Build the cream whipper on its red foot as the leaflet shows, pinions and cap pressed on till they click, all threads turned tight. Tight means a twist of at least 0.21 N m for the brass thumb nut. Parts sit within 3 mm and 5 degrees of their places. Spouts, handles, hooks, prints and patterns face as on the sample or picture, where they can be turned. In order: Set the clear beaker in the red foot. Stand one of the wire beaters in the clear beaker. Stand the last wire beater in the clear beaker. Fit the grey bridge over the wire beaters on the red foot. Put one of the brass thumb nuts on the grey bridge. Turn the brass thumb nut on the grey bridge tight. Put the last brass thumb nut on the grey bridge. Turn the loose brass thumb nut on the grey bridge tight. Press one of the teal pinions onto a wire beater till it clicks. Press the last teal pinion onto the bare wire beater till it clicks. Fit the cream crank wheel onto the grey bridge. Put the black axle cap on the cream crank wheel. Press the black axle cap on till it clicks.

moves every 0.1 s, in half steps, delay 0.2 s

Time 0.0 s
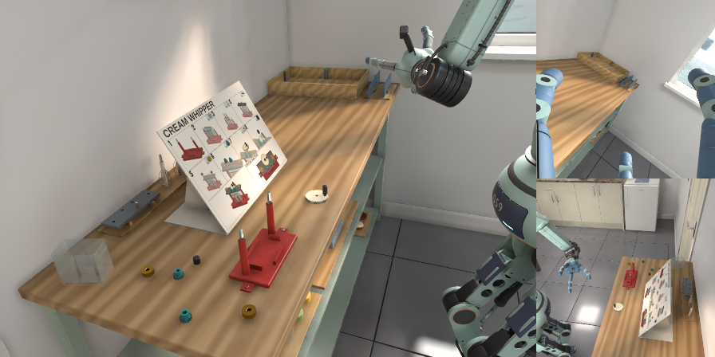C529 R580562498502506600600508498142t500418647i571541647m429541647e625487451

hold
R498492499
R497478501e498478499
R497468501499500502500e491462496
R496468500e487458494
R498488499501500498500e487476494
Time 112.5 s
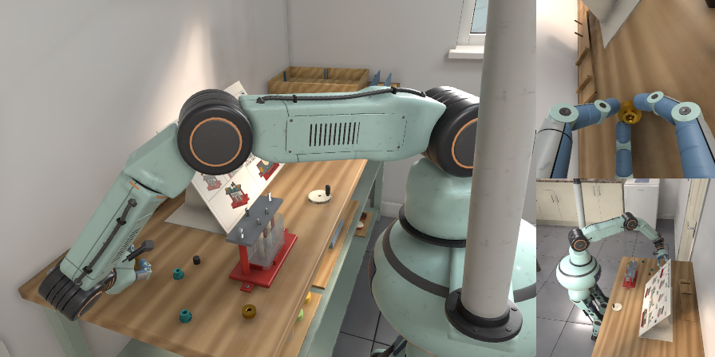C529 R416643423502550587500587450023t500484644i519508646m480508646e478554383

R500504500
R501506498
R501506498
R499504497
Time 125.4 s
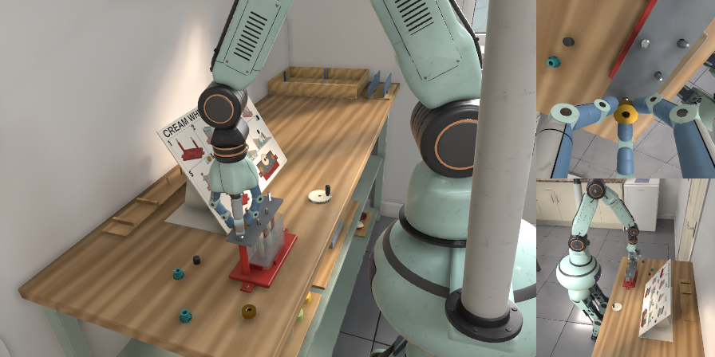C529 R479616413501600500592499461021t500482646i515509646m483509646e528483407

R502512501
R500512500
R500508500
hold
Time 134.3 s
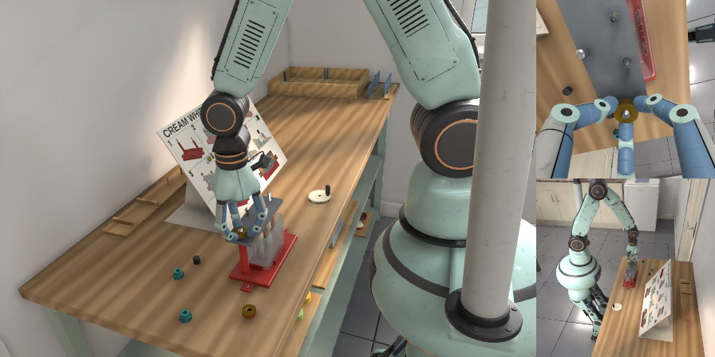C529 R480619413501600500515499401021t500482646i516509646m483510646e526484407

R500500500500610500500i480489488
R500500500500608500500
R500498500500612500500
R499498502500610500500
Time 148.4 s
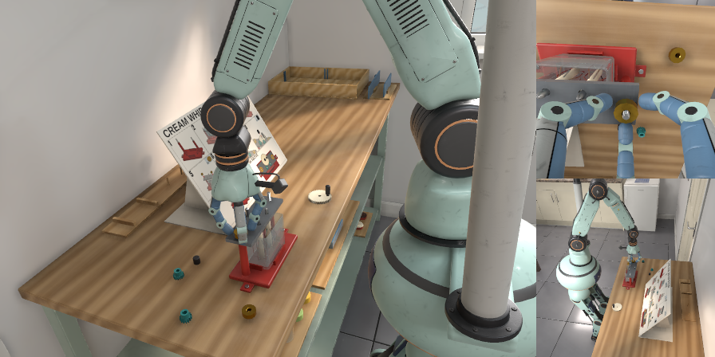C529 R480620412501600499436500423035t500475646i522513646m478513647e526484407

R500500500500396500500
R500500500500396500500
R500500500500398500500
R500500500500394500500
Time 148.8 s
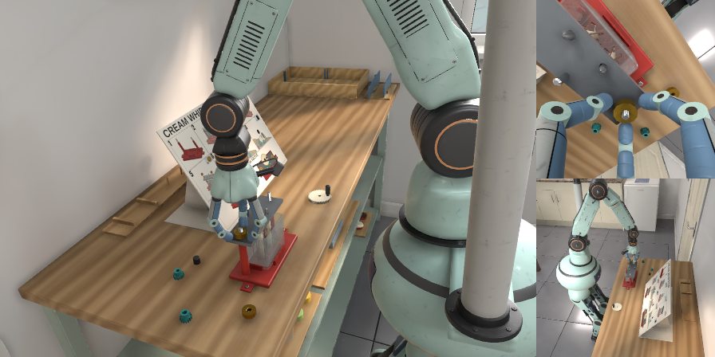C529 R480620412501600499508499400035t500475646i522513646m478513647e526484407

R500500500500396500500
R500500500500396500500
R500500500499404502500
R500500500499440502500
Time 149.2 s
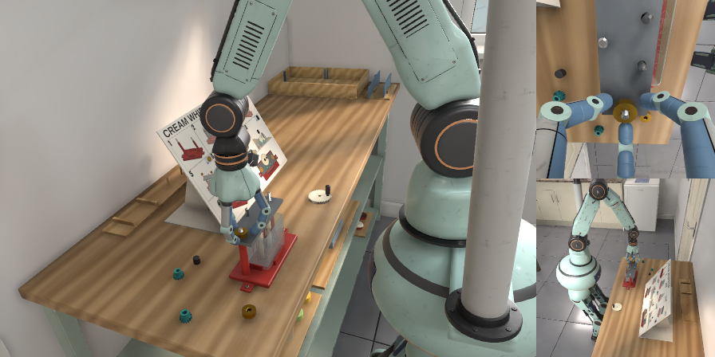C529 R480620412501600499576499435035t500475646i522513646m478513647e525484407

R500500500500480500500
hold
hold
R500500500500504500500t500504500i497498500m504497500
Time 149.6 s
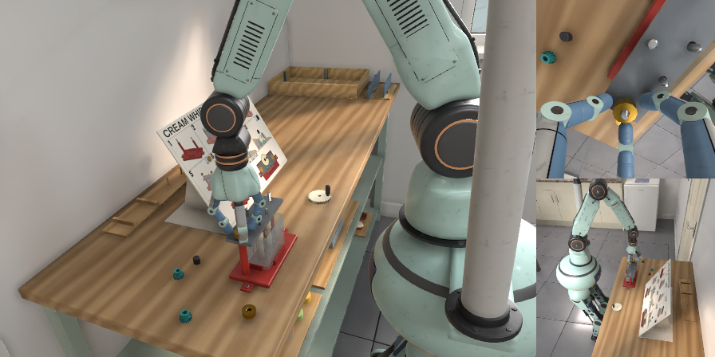C529 R480620412501600499594499467035t500475646i522513646m478513647e526484407

R500500500500508500500
R500500500500516500500t500504500i496498500m505497500
R500500500500530500500t500504501i496498501m505498500
R500500500500560500500t500504500i496498500m505498500
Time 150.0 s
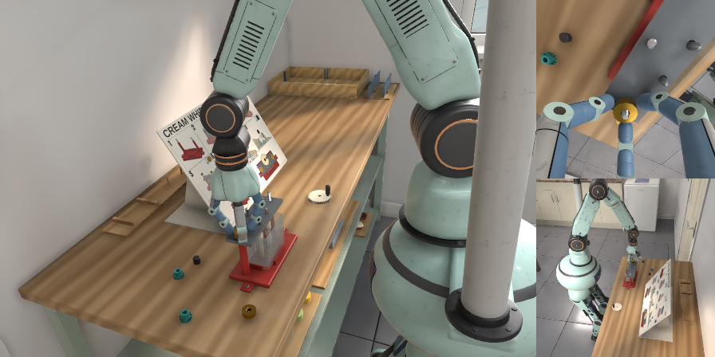C529 R480620412501600499593499463029t500478646i520511646m481511647e526484407

R502500501500588500500t500499500i496498500m501500500
R502500501500600500500t500505498i494497497m506495497
R500500500500604500500t500514494i484491491m516488490
R497500501501602498500t500522489i477487485m525482482
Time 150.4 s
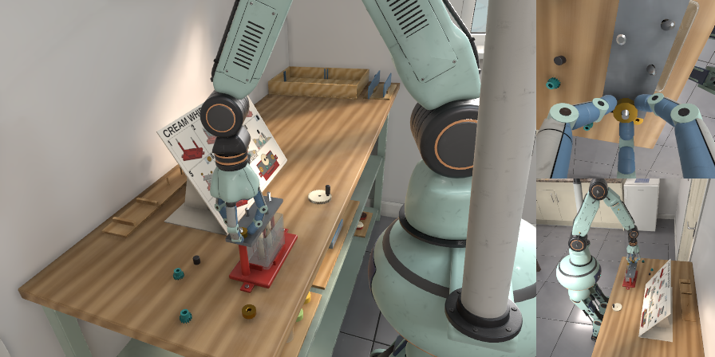C529 R480620412501600499563499422024t500479647i517509647m484512648e526484407

R497498501501604498500t500523488i475486483m527480480
R499498502500606500500
R499498502500602500500m525479481
R499498502500604500500m524479481
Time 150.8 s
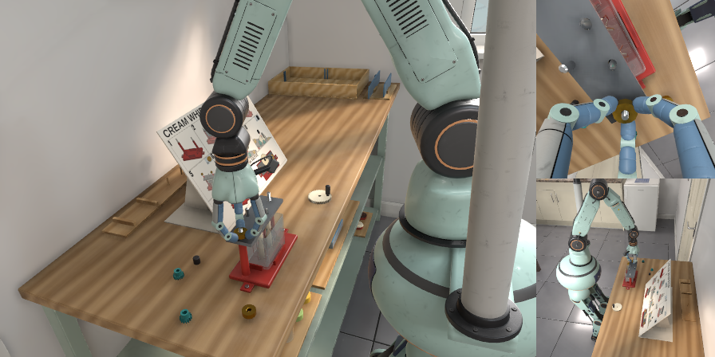C529 R480620412501600500491500400020t500482646i515509646m486512646e525484407

R499498502500604500500
R501498503500602500500
R501498503500604500500
R501498503500604500500m523477481
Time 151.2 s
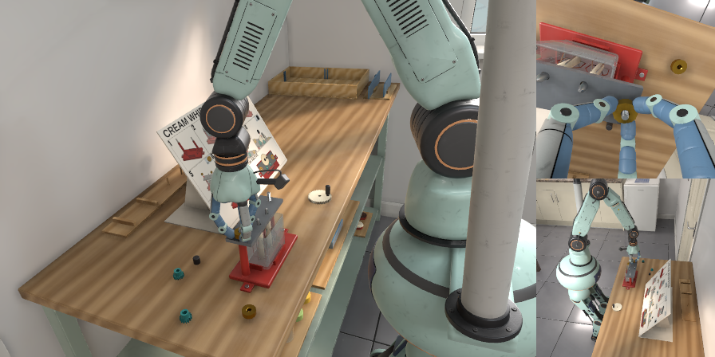C529 R480620412501600499424500435020t500482646i515509646m486512646e525484407

R502498501500600500500
R502498501500578500500
R502498501500552500500i475487483m522476481
R502498501500538500500
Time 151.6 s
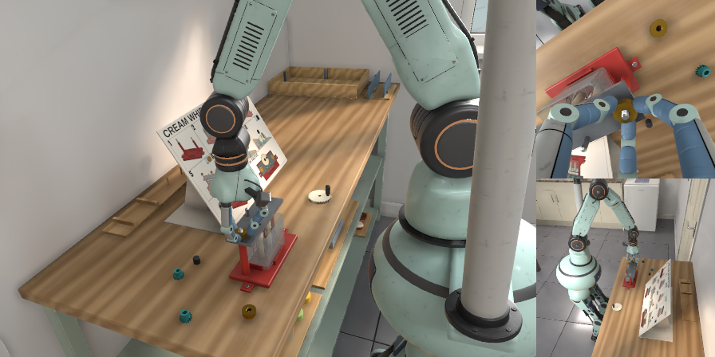C529 R479620412501600500400501503020t500482646i515508646m487512646e525484407

R502498501500536500500i474488483m521475481
R502498501500536500500
R502498501500536500500
R502498501500528500500i474490484m520474481
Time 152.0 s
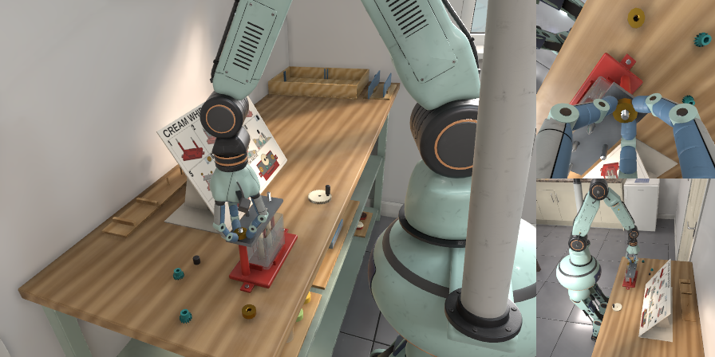C529 R479620412501600500405501532020t500481646i516508646m487512646e525484407

R502498501500518500500
R503498499500514500500i473491484m519472481
R500500500500500500500
hold
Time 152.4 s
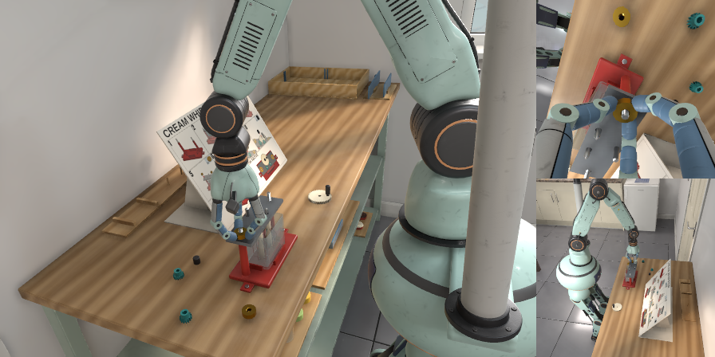C529 R479620413501600499412501548020t500481646i516507646m488512646e525484407

hold
Ri473492484m518472480
hold
Rt500521489i477490487m520475482
Rt500510496i488497495m510490494
R502496501t500499500i501500500m499500500
R502486501t500497500i502501500m498501500
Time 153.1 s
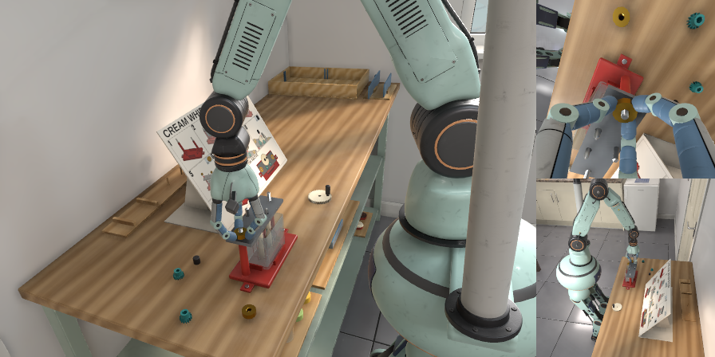C529 R479620413501600499412501547021t500481647i516507646m488512646e525484407

R500470500t500496500i503502500m496501500
R501464498500500504500t500497500
R501472498502498510500t500498500i502502500m495501500
R501476498503496517500i501502500m496499500
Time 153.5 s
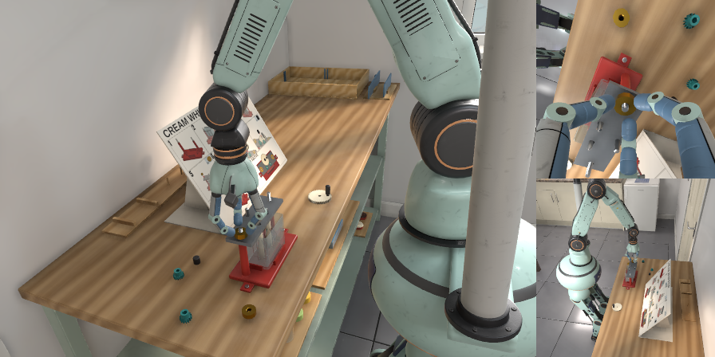C529 R480615413499600499412500547028t500477647i520509646m484514646e530482407

R500478496503494526500i501502500m496499500
R494482490505488531500
R486484482506482529500m498499500
R479490474505476522500
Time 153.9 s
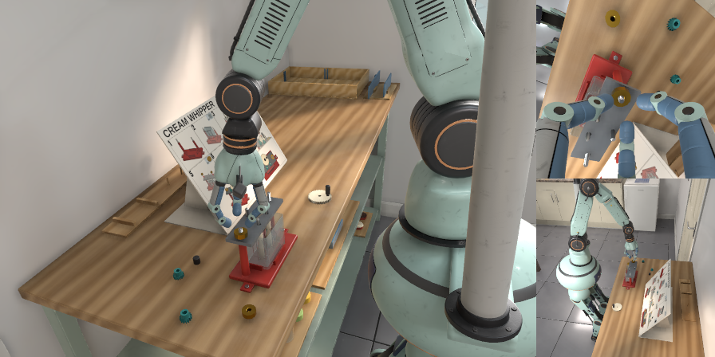C529 R479610412482598502411483542032t500476647i521511646m480513646e539478405

R471498468504472515500i500501500
R469504467505472507500
R473508469505474503500
R479508474502480501500
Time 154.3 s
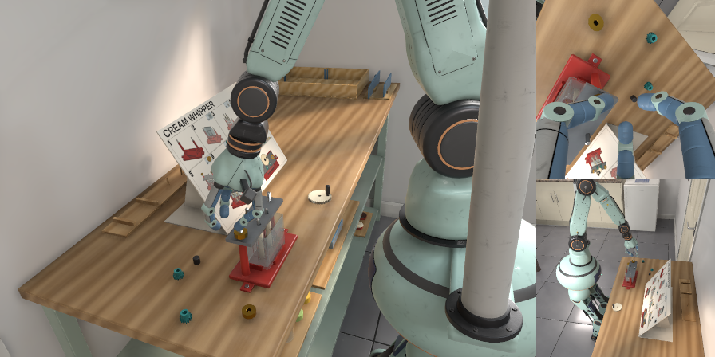C529 R473609405470595501407471523033t500476647i521512646m479512646e540477403

R483508480500488500500
R488504488500494500500
hold
hold
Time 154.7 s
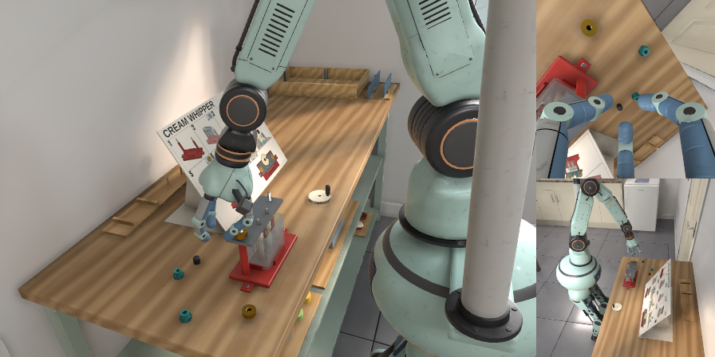C529 R469611401470595499405470513033t500476647i521512646m479512646e536479402

hold
hold
B494498500
B481494500
B466489500
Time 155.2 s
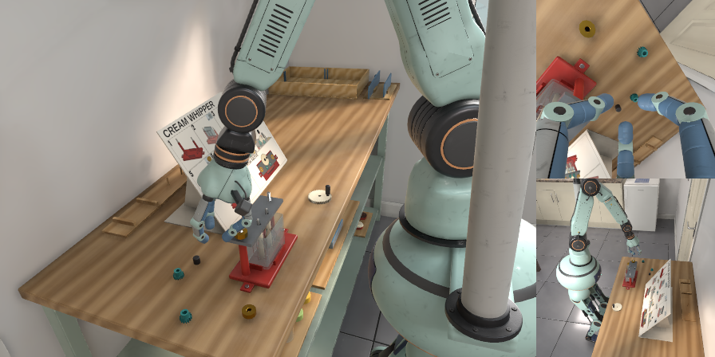C529 R469611401470595498405470513033t500476647i521512646m479512646e537479402

B457487500
B456486501
R500500500 B464489501
B478493500
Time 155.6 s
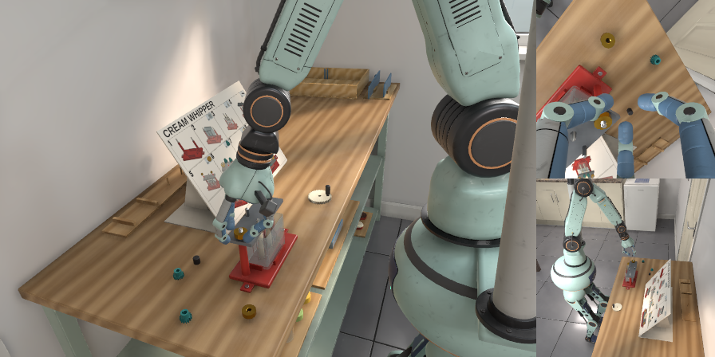C529 R485611399470595498405470513033t500476647i521512646m479512646e554479400

hold
hold
hold
hold
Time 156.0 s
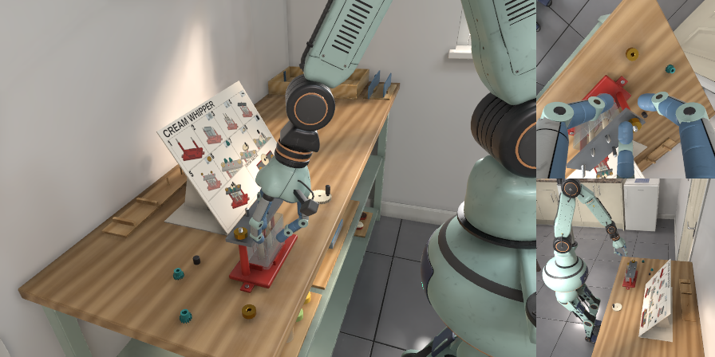C529 R493611398469595498406470513033t500476647i521512646m479512646e560479400

hold
hold
hold
R493506492501494498500t500495500i504502500m496502500
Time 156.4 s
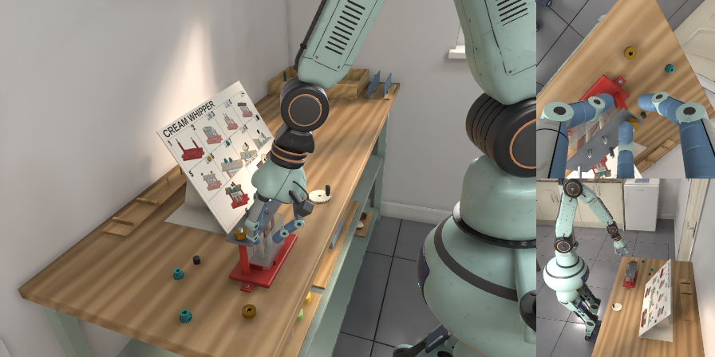C529 R493611398470595498405470513033t500476647i521512646m479512646e559479400

R486514484504486497500t500485500i513507500m488507500
R484520483505478498500m488507500
R484524483506472496500
R487528485507466495500
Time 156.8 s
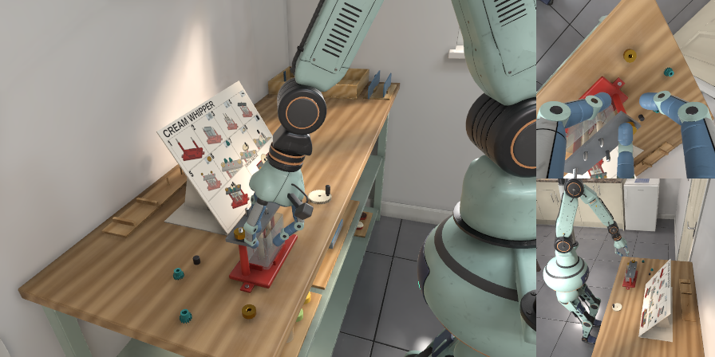C529 R491613396471596498404471506049t500466647i528516646m472516647e555480399

R486530487509464495500i501501500
R486532487509464495500
R489532486509464495500
R491532487509464495500
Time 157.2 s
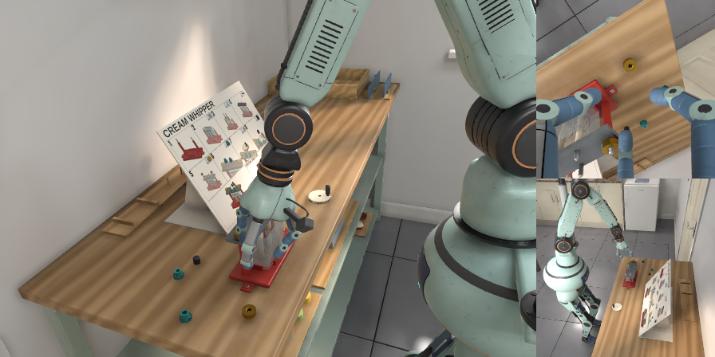C529 R488619393475597497405475480062t500461647i534519646m466519646e547485398

R488532488508464497500
R488532488506464496500
R488532488507464495500
R489528490507468486500
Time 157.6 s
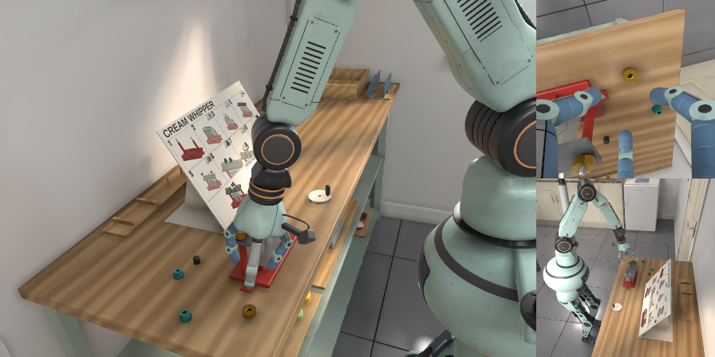C529 R485626390479598496414480453062t500461647i533519646m466519646e539490397

R489524490508472479500
R491520491506478478500
R492516494505484480500
R492516494503490484500
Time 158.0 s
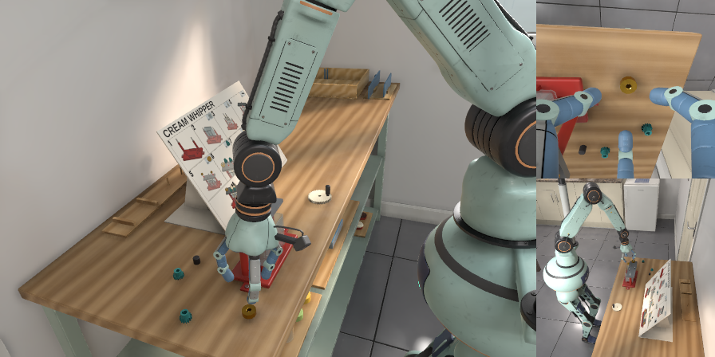C529 R483632388492600498426492433062t500461647i533519646m466519646e532496395

R495516493502494492500
R495510496
hold
R500500500500500500500
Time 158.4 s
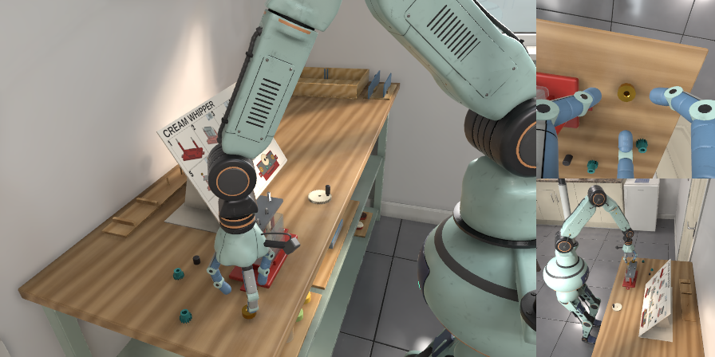C529 R482635386501600500431501428062t500461647i533519646m466519646e527500393

hold
R500502500t500505500i496498500m504498500
R500512500
R500524500t500505500i496498500m504498500
R498536499t500505500i496498500m504498500
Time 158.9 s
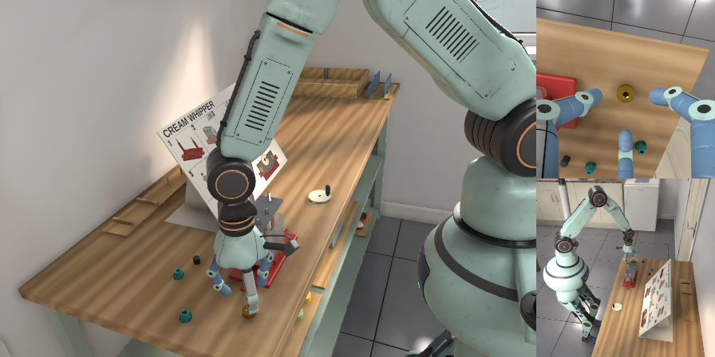C529 R482637386501600500431501428056t500465647i531518646m469518646e527500393

R498542499t500505500i496498500m504498500
R501538498t500505500i496497500m504498500
R501528498t500505500i496497500m504497500
R500514500500500500500t500505500i496498500m504497500
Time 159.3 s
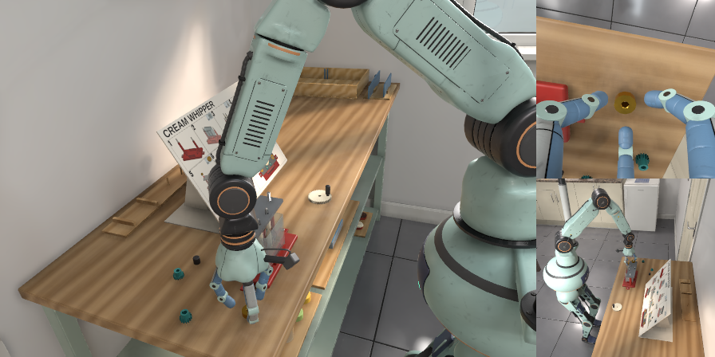C529 R482645386501600500431501428045t500471647i527516646m473516646e522506393

Rt500505500i496498500m504498500
Rt500505500i496498500m504498500
Rt500505500i496498500m504498500
Rt500505500i496498500m504498500
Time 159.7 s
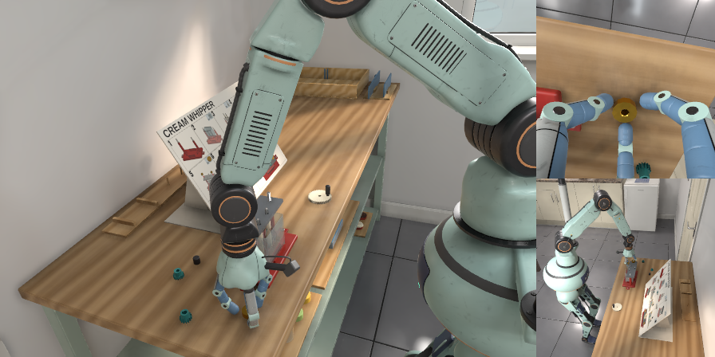C529 R482647386501600500431501428034t500477647i522513646m478513646e521507393

Rt500505500i496498500m504498500
Rt500505500i496497500m504498500
Rt500501500i499499500m504497500
Rt500504498i496497498m504497498
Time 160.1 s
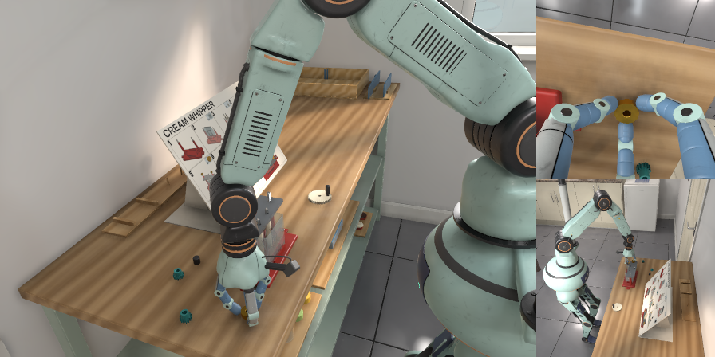C529 R482646386501600500431501428025t500482647i518511647m482511647e521507393

Rt500510495i488493494m512493494
R500498500t500513494i485491492m514492492
R500482500
R501464503t500511495
R502442514
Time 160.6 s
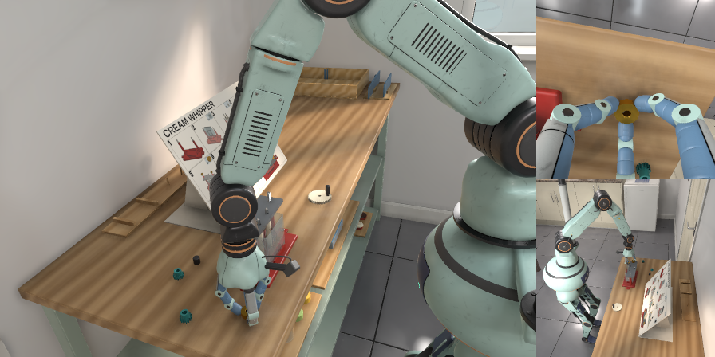C529 R482646386502600500431501428022t500483646i517510646m483510646e522506393

R505424527
R508416539
R509414549501498498500t500513494i485491492m515491492
R509416558t500514493i483490491m517490491
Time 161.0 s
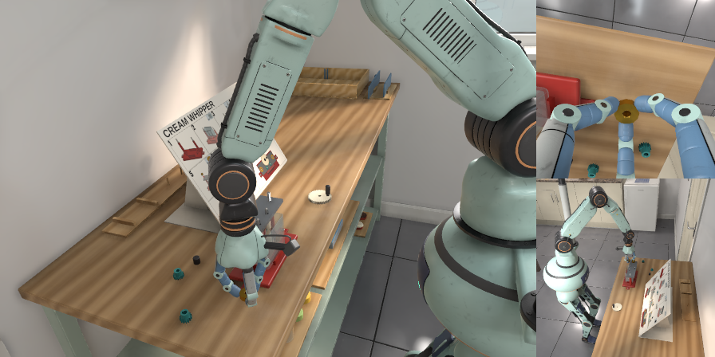C529 R483632390501600500431500428022t500483646i517510646m483510646e531496396

R510424565500498500500t500516492i481489489m519489489
R514436576500498500500
R516450586
R517468593
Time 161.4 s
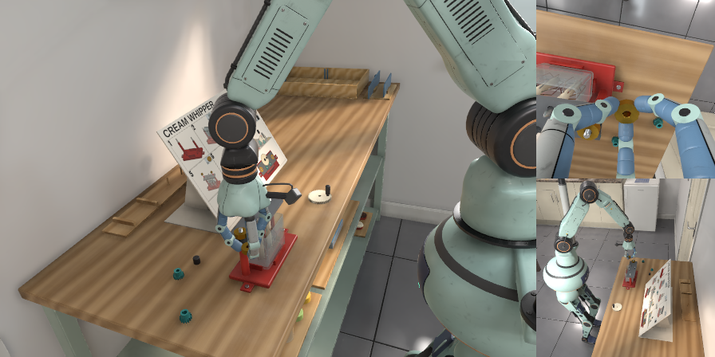C529 R485615403501600499432500427021t500484646i517510646m483510646e544487402

R518482600501498498500
R520496601
R520504601
R517506593
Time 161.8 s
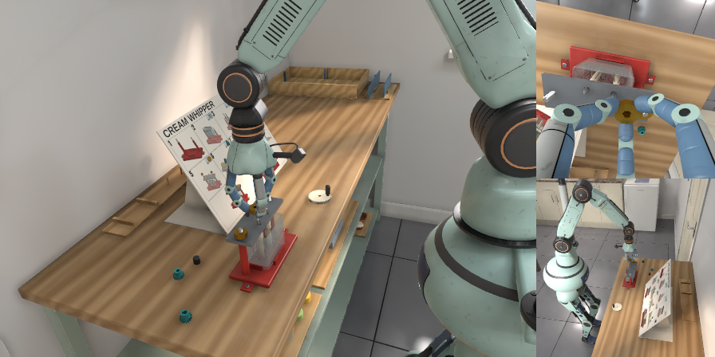C529 R489609423502600499433500426021t500484646i517510646m483510646e548485410

R516508581
R513510560
R507510537
R502506519502498501500
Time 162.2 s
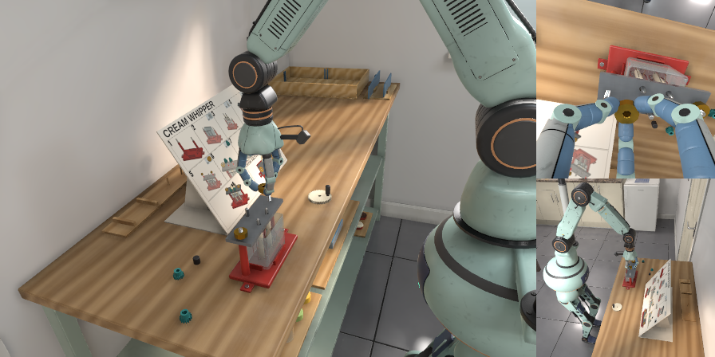C529 R493611442502600498433500426021t500484646i517510646m483510646e548487417

hold
hold
hold
R501502498
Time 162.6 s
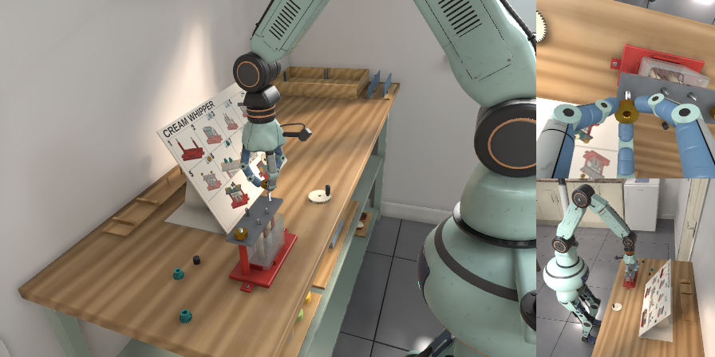C529 R493612446501600499433500426021t500484646i517510646m483510646e547488419

R502506496
R502510496
R501510498
R500512500
R500512500
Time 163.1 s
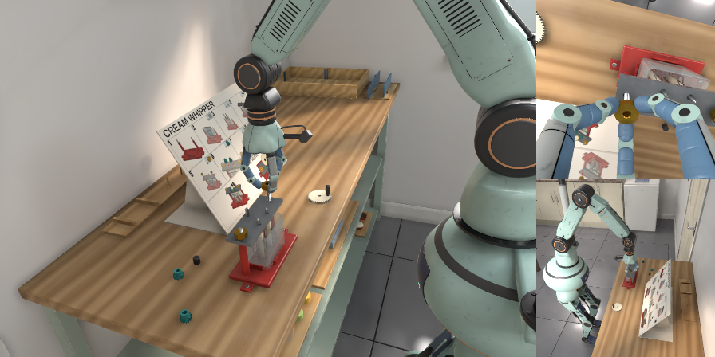C529 R494613445501600499433500426021t500484646i517510646m483510646e547488419

R500510500
R500510500
R500512500
R500512500
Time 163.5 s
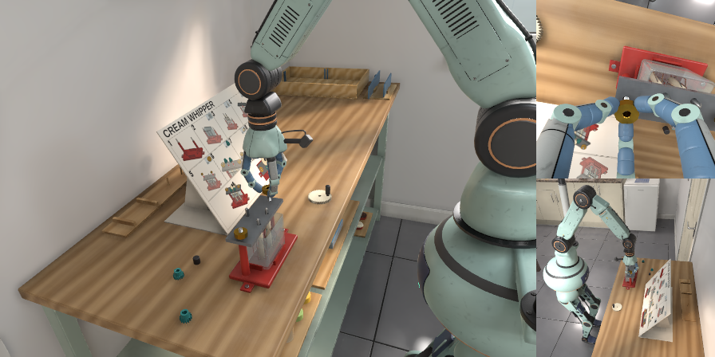C529 R494615445501600499433500426021t500484646i517510646m483510646e545489419

R500510500
R500510500
R500510500
R500508500t500515492m519488488
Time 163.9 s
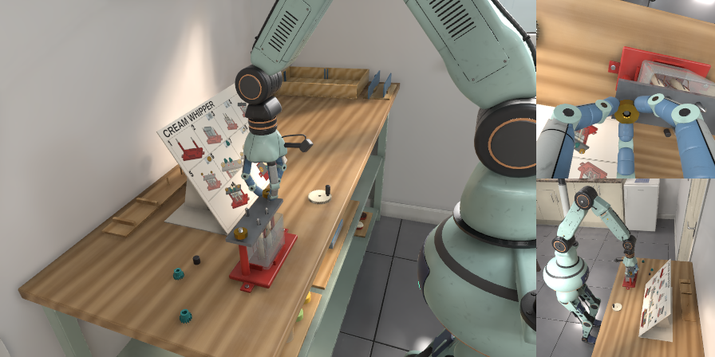C529 R494618445501600499433500426021t500484646i517510646m483510646e544490420

hold
hold
R498500499500496500500t500509496i489494495m510493495
R496500498500492500500t500501500i499499500m501499500
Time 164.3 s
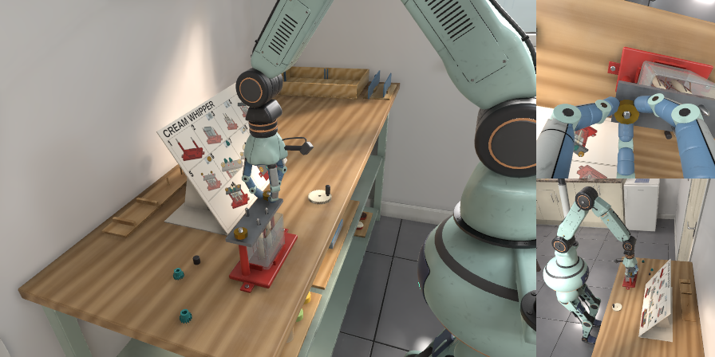C529 R494619445501600499433500426021t500484646i517510646m483510646e544491420

R496500498500480500500t500498500i502501500m499501500
R496500498500464500500t500497500i503502500m497503500
R496500498498438499500t500494499i505503500m496504500
R498500499498416499500t500494499m496503500
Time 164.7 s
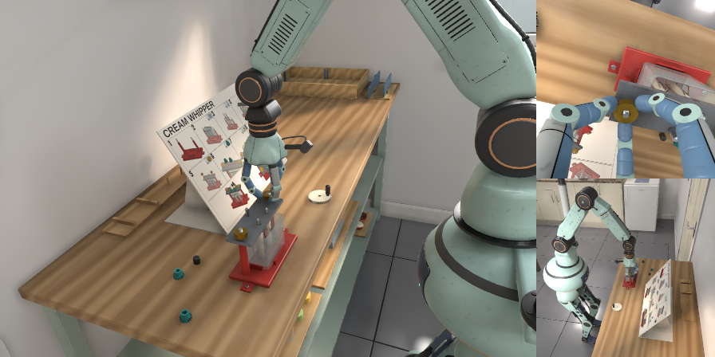C529 R494619445501600499446500416026t500480647i519511646m482511646e543491420

R500500500500406500500t500495499i502501500m498501500
R503500499500404500500t500498500
R501500498498404499500
R500500500497404501500
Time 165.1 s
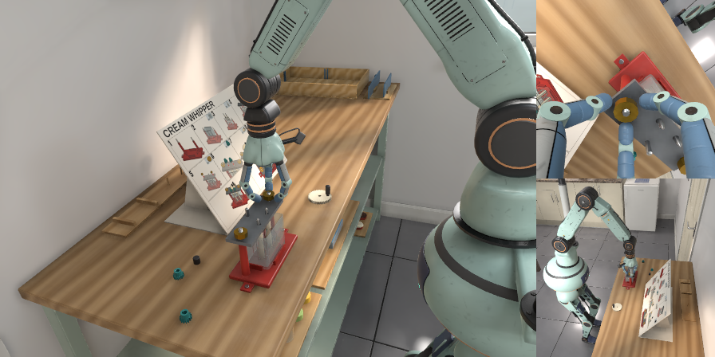C529 R493619445502600500509499400036t500474646i522513646m478513646e543491420

R500500500499404502500t500501500
R500500500500410500500
R500500500500444500500
hold
